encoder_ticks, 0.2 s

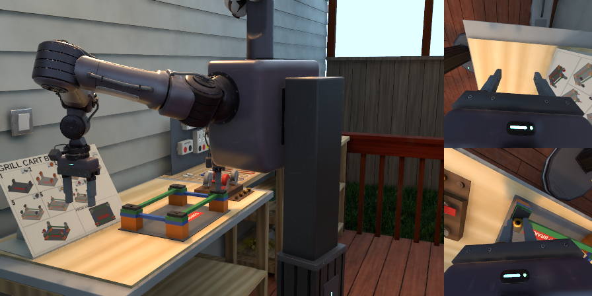R joints 97 58 -117 102 -69 -1 90, 454 -303 107, 0 0 -100, -69 73 0, 21. L joints 121 58 -130 111 -72 10 61, 444 302 196, 0 0 -100, 97 22 0, 70. Torso joints 804. Base. Camera -647 1011 564, 63 -76 -18, -77 -63 0
3152,2709,717,3209,1266,2040,3067,21,3428,2713,565,3307,1227,2166,2744,70,804,0,0,2048

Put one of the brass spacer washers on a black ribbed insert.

3148,2707,716,3204,1269,2039,3064,36,3428,2712,565,3307,1227,2166,2744,70,804,0,0,2048
